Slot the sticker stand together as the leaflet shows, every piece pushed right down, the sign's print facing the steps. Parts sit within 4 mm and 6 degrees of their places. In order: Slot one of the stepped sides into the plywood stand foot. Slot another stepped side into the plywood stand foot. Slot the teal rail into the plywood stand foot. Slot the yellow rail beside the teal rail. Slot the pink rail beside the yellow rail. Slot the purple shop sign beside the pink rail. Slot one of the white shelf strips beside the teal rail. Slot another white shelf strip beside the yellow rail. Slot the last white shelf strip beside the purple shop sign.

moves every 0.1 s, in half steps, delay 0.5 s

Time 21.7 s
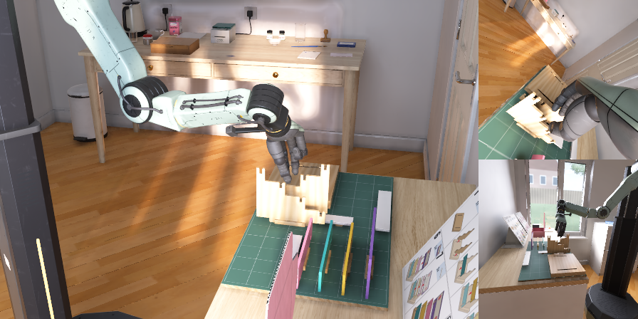C525 R529659576522597497525497597022t520535648i531577650m508577650r487548580e441615591

R504516500504500514500
R504528500505500516500
R505536498504500518500
R503544499504500518500
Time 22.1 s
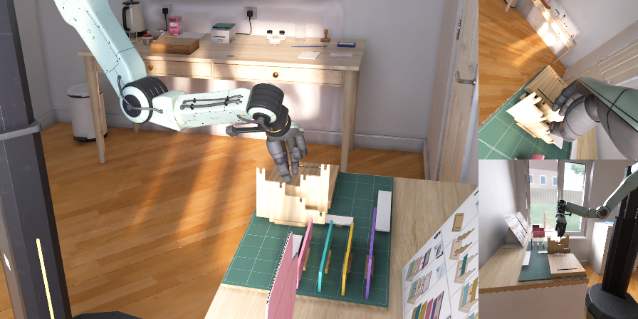C525 R529659577522597497525497597022t520535648i531577650m508577650r487548580e441615591

R503544499504500514500
R500542500502500510500
R500532500502500505500
R500524500
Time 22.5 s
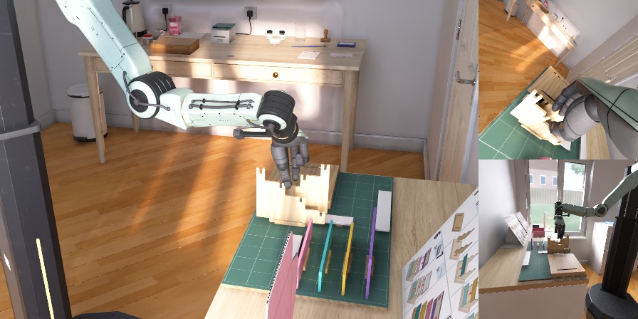C525 R530664577511599500525497597022t520535648i531577650m508577650r487548580e446611589

R500516500
R500510500
R502504501
hold
